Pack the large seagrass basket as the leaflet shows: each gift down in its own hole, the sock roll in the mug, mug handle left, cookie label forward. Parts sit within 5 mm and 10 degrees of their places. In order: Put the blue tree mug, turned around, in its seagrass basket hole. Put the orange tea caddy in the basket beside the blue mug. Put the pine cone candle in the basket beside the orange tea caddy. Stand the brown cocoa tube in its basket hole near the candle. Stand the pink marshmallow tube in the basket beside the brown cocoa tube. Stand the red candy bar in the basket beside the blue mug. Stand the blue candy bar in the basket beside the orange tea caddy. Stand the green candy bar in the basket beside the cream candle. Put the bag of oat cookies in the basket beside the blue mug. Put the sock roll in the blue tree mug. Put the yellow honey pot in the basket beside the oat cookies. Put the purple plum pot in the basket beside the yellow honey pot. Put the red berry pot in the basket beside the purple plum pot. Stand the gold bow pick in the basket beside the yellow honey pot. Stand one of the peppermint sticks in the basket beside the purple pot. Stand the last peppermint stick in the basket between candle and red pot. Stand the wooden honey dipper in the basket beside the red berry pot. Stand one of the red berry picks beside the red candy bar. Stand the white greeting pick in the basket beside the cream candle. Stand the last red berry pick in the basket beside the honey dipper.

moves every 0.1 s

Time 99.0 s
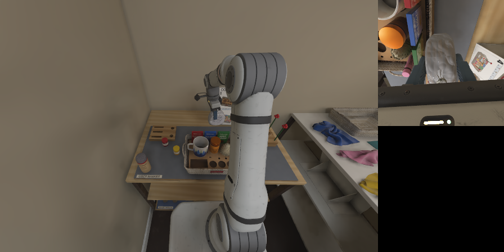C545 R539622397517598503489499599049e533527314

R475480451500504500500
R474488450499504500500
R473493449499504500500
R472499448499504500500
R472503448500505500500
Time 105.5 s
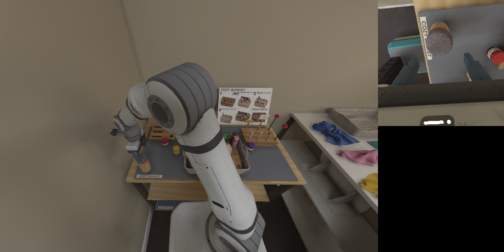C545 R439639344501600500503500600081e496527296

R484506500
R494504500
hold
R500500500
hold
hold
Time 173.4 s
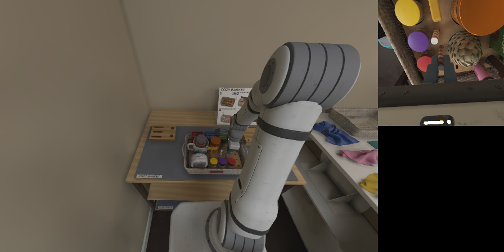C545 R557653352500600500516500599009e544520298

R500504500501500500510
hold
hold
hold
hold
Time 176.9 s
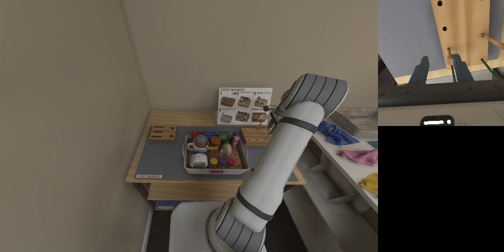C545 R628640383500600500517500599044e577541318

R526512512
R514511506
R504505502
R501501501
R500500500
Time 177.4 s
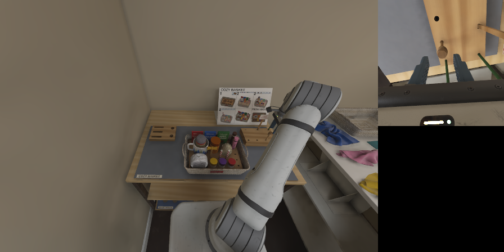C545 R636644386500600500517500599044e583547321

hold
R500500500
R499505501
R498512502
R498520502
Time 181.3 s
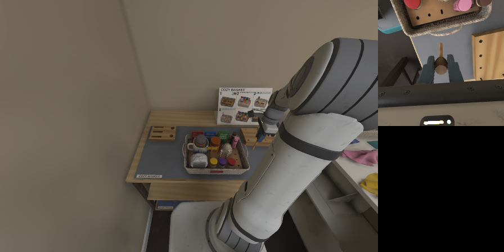C545 R589625352501600501517499599022e550517287

R457506466
R461515468
R471527477
R482535486
R492531494
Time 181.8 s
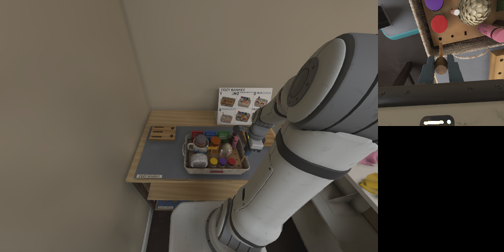C545 R573638340500600500517500599022e543515279

R497521498
R499509499
R500503500
hold
hold
R500503500
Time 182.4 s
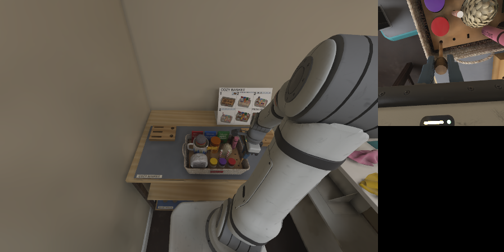C545 R573641340500600500517500599022e544516282

R501506500
R501508500
R500507501
R500506500
R500506500
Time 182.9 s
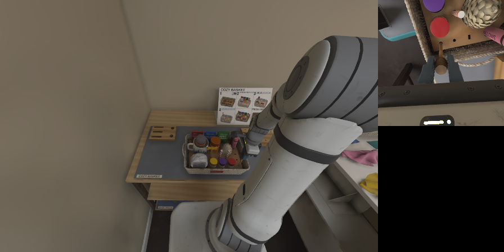C545 R573645340500600500517500599022e546517285

hold
hold
hold
R500504500
R500509500
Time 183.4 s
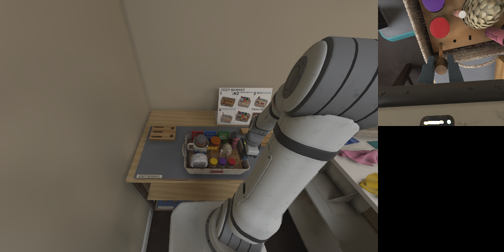C545 R573647340500600500517500599022e547517287

R500513500
R500515500
R500513499
R500510499
R500506500
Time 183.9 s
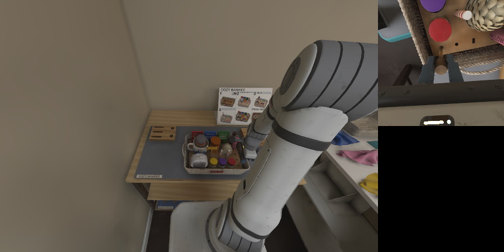C545 R573653340500600500517500599022e549519292

R500504500500500500510
hold
hold
hold
hold
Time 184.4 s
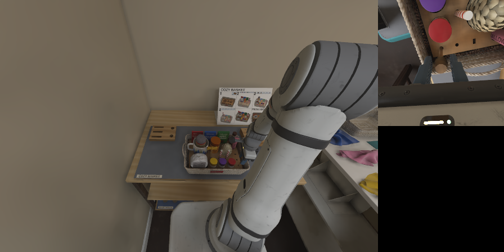C545 R573654340500600500517500599032e550519293

hold
hold
R500493500
R500485500
R500479500
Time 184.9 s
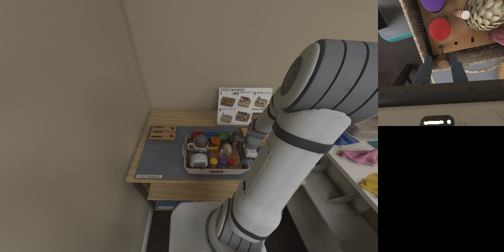C545 R573650340500600500517500599032e549518290

R502478502500501500521
R511480507500503500500
R522484513500507500500
R534486521500511500500
R543487527500515500500
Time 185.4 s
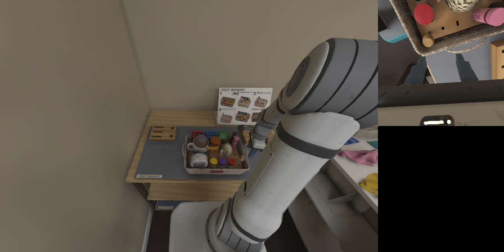C545 R584640346500600500529500596053e549518288

R548488530500516500500
R548489530500517500500
R548489529500517500500
R548488529500517499500
R548488530500516499500
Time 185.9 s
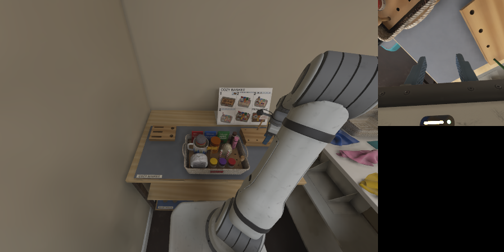C545 R610634361500600500557500582053e562524299

R548488530500516499500
R548488530500516500500
R548487530500516500500
R548487530501517499500
R547488529501517499500
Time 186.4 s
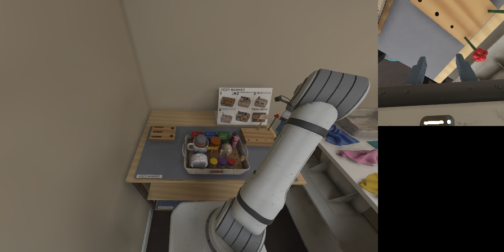C545 R635627377500600500579500562053e576536311

R544490527500515499500
R540493525500513500500
R528499518500509500500
R516504510501505499500
R506503503501503499500
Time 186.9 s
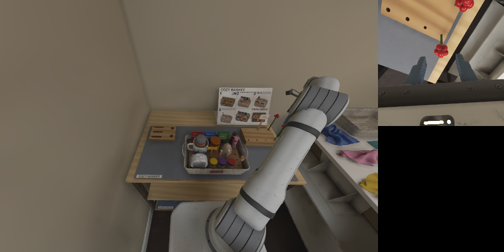C545 R651626386500600500588500547053e588550320

hold
hold
hold
R499506501
R499513502500499500500
R498520502
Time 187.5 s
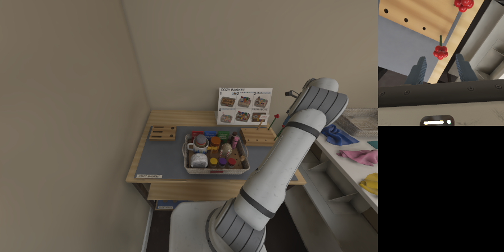C545 R651628386500600500588500547053e589551321

R498523501
R499522500
R500516500
R500509500
hold
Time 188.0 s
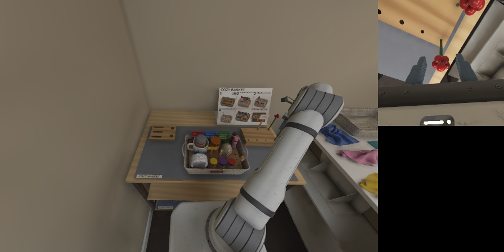C545 R650637387500600500588500547053e590553322

hold
R500499500500500500460
R500499500500500500460
R500499500500500500460
R500500500500500500460
R500500500500500500460
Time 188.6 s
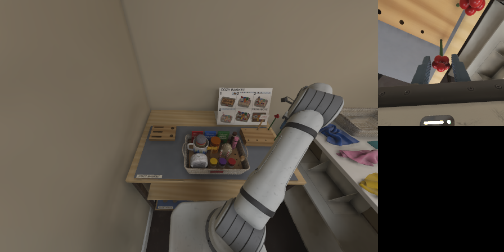C545 R650638387500600500588500547032e590553322

hold
hold
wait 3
R500493500
R500485500
R500476499
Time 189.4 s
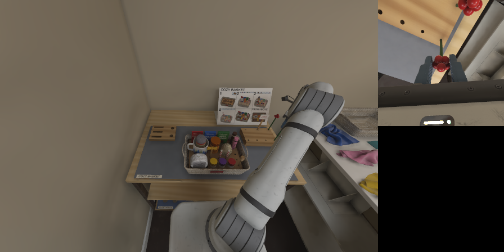C545 R650636387500600500588500547030e589553322

R500471499
R500472500
R498476500
R492479500
R482479499
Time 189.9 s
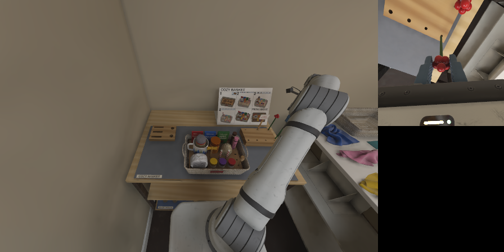C545 R649621386500600500588500547030e587549319

R469477498
R458474497
R451474496
R448476497
R447479497
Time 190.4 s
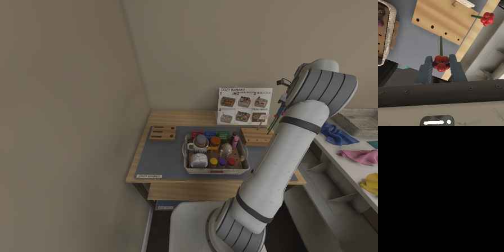C545 R630610386500600500588499547030e572535313

R447480497
R446481496
R445482496
R445484496
R445486497
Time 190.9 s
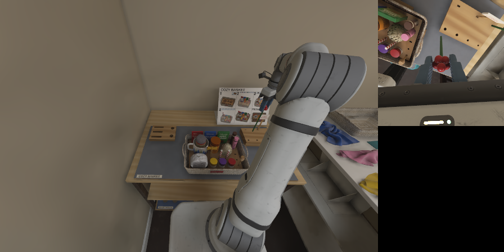C545 R598600384500600500588500547030e556524304

R445487497
R444488496
R444489496
R444490496
R444492497
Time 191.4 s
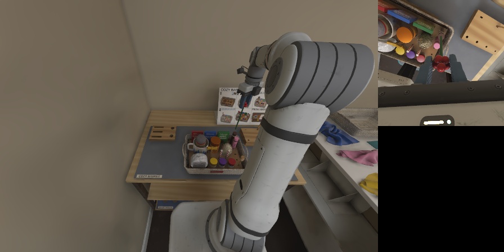C545 R572594383500600500588500547030e544519295

R443493497500500500500
R443494496
R443496496
R443498497
R443499497
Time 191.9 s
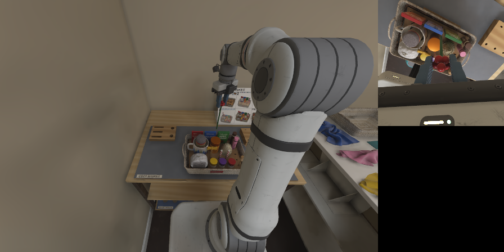C545 R539591381501600500588499547030e536517291

R443501496
R443504496
R446508497
R451510498
R465511498
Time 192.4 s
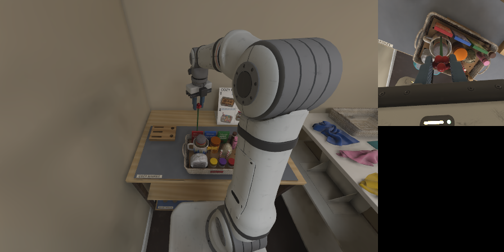C545 R513594380501600500588499547030e529518292

R479514498
R491521499
R497529500
R500536500
R501540500
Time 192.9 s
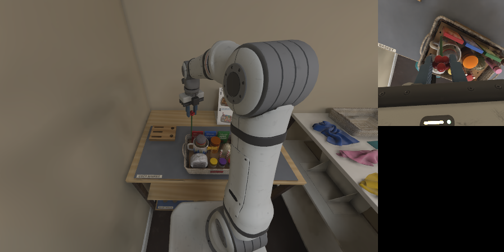C545 R504607380500600499588500547030e527519295

R501537500
R500531500
R500523499
R500517499
R500509500
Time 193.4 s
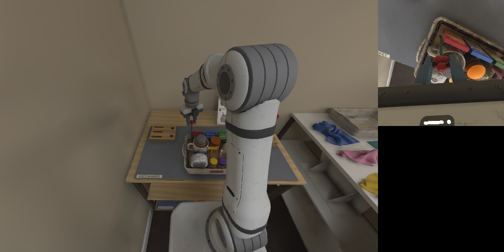C545 R504622380500600500588500547030e525521301

hold
hold
hold
R499502498
R499505496
R499507497
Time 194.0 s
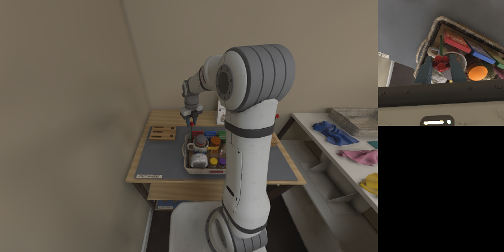C545 R504624379500600500588500547030e525521301

R500507499
R500507500
R500506500
hold
R500501499
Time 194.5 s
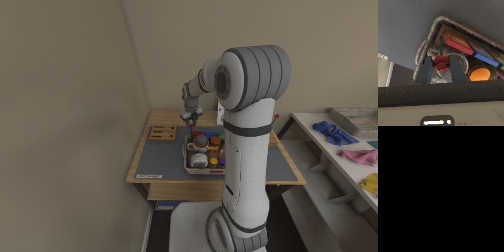C545 R504627379500600500588500547030e525522302

hold
hold
R500504500
R500509499
R499513499
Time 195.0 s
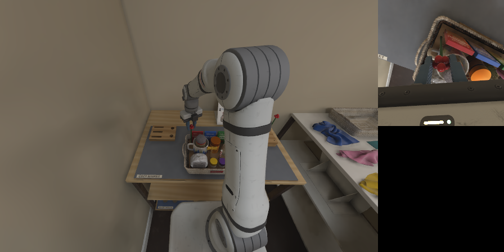C545 R504629378500600500588500547030e524522303

R499515498
R499514498
R499510499
R500506499500500501500
R500503499500500501510
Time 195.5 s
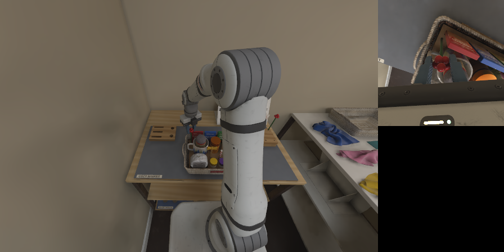C545 R504635378501600500588499547030e523524305

R500501500
hold
hold
hold
hold
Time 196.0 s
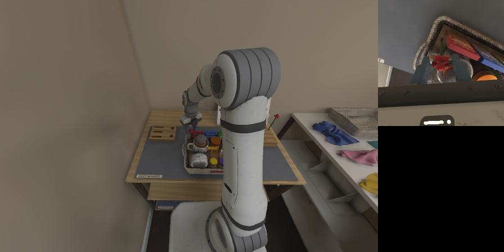C545 R504636378500600500588500547040e524524306

R500493500
R500485500
R500478500
R503476500500499500488
R513480503500497500500
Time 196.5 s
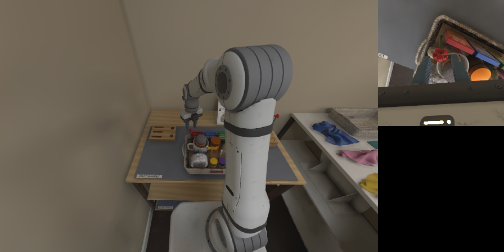C545 R505627378500600500588500548032e525522302

R526485508500494500500
R541492512500490500500
R551497514500488500500
R556500515500487499500
R557501516500487499500
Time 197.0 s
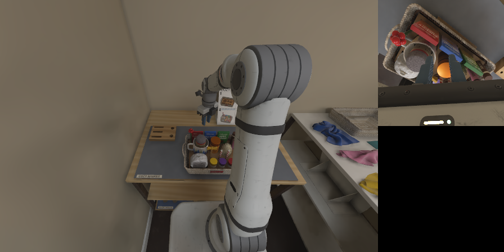C545 R529624384500600500577500564028e532522302

R557503516500487500500
R557503516500487500500
R557503515500487499500
R556502516500487499500
R556502516500486499500
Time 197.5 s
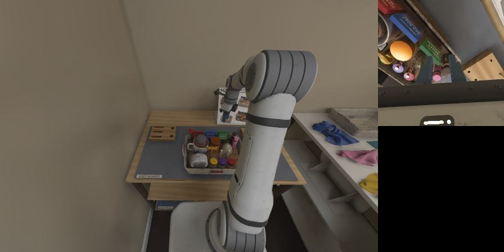C545 R559625392499600500559500581028e543525310

R556502516500486499500
R557502515500487500500
R557502515500487500500
R557501516501487499500
R556501516501487499500
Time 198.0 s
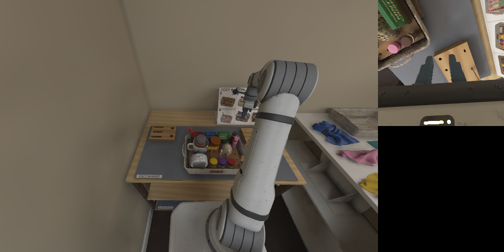C545 R589625400500600500537500593028e556533319

R556500516500487500500
R556501516500487500500
R556501516500487499500
R555501515500487499500
R553502514500488500500
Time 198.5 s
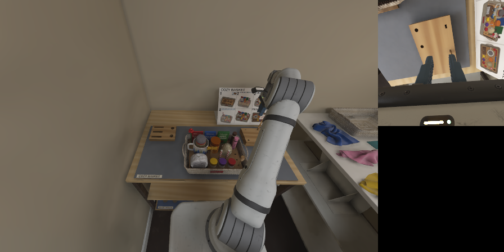C545 R618626408500600500514500599028e572547329

R548504513501489500500
R534506509501492499500
R519507505500495499500
R507505502
R502502501
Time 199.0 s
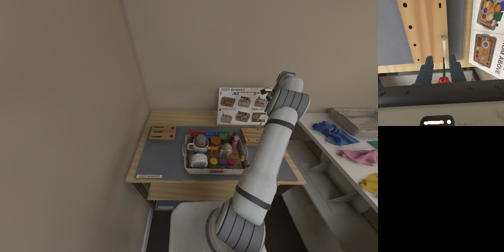C545 R631629411500600500503500600028e581560334

hold
hold
hold
R500505501
R499511502
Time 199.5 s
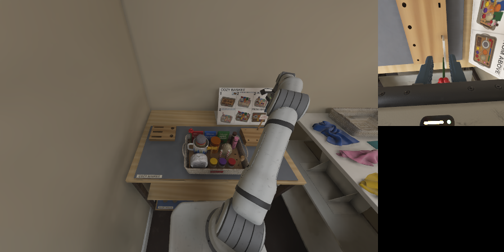C545 R631630411500600500504500600028e581560335

R499519503
R500522502
R500520500
R500515500
R500508500
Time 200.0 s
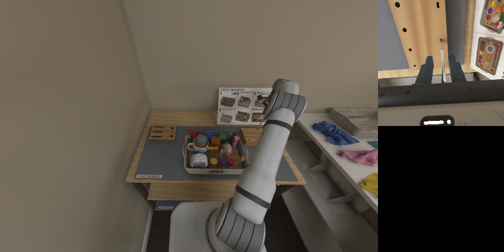C545 R631639412500600500504500600028e582563336

hold
hold
R500499500500500500472
hold
hold
hold
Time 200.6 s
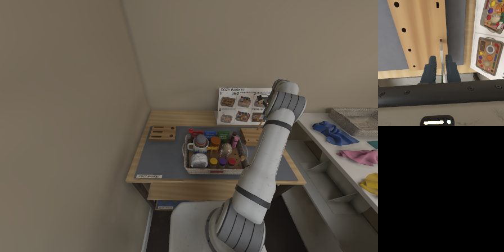C545 R631640412500600500504500600012e582563336

hold
hold
hold
hold
R500493499
R500485500
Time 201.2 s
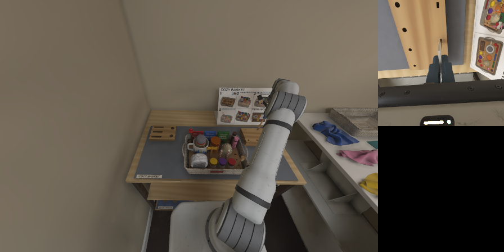C545 R631638412500600500504500600003e582563336

R500475500
R500471500
R500472499
R498475498
R492478493
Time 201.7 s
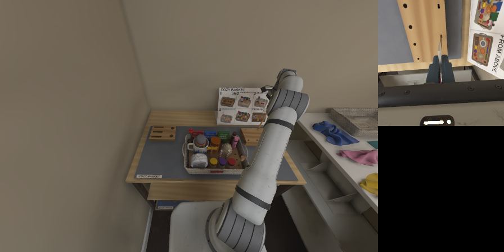C545 R630624412500600500504500600003e581560334

R485478486
R475477475
R467476467
R462477462
R460480461
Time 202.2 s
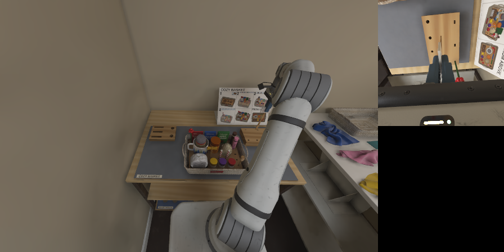C545 R615613397501600500504500600003e570539321

R460483461
R460485461
R460487461
R460490460
R459494460
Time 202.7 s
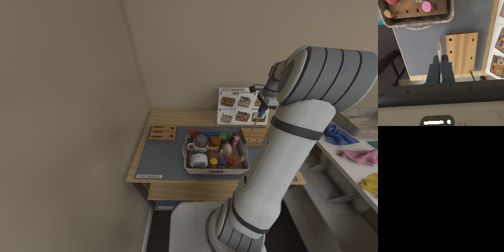C545 R593607376501600500504500600003e554522300

R459499460
R460509462
R464520465
R473531474
R484538484
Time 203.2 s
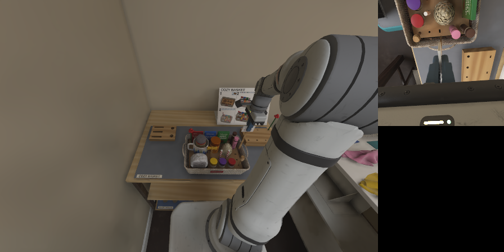C544 R575616360500600500504500600003e544516284

R493533493
R498522498
R499510499
hold
hold
hold
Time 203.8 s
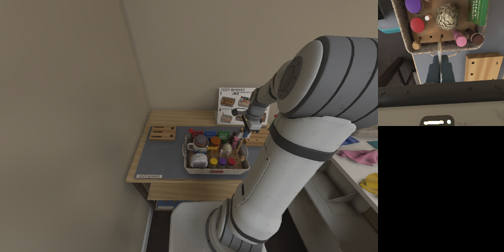C545 R574625358500600500504500600003e544517286

R500502502
R500505504
R500507504500499500500
R500508502
R500507500
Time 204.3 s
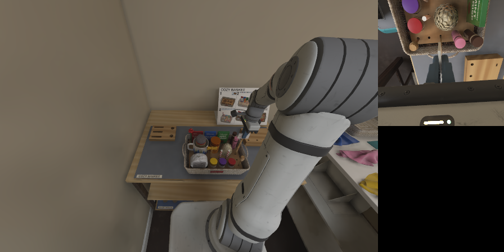C545 R574628360500600500503500600003e545517289

R500506499
R500504500
hold
hold
hold
R500504500
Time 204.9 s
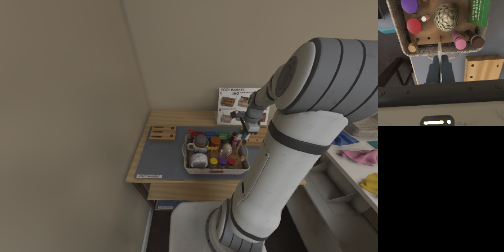C545 R574629360500600500503500600003e546518290

R500508500
R500513501
R500515501
R500514501501500500500
R500510501
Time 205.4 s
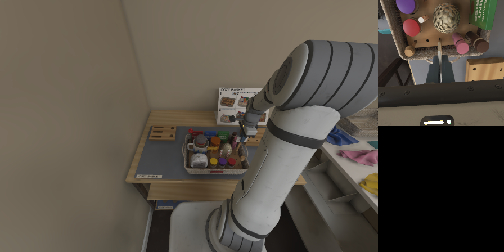C545 R574636360500600500503500600003e547519293

R500506501
R500504501501500500510
hold
hold
hold
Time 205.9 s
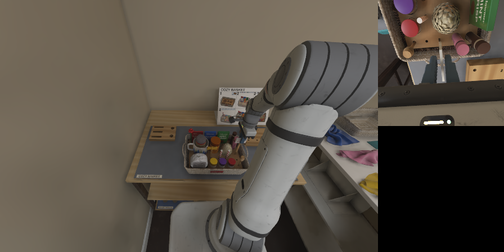C545 R574637360500600500503500600013e548519295

hold
hold
R500494500
R500487500
R501480500
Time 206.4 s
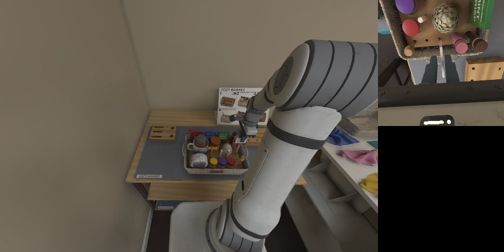C545 R574634360500600501503499600013e547519293

R503478501499502500540
R510480507499507501500
R519485513500513501500
R530491521500520501500
R537495526500526501500
